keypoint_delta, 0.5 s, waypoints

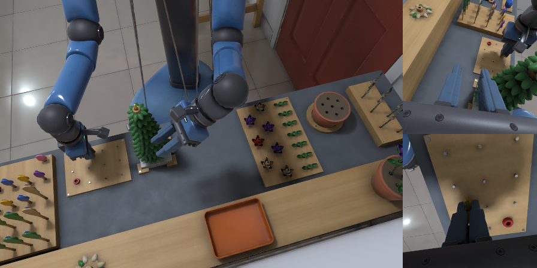R -366 836 340, 0 100 0, 27 0 -96, 8. L -112 649 283, -74 60 -31, -39 0 92, 28. Base. Camera 883, -2 90 44, 100 2 0

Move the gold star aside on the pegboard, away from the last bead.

R500511501495499518506499480 L500500500 B500500500
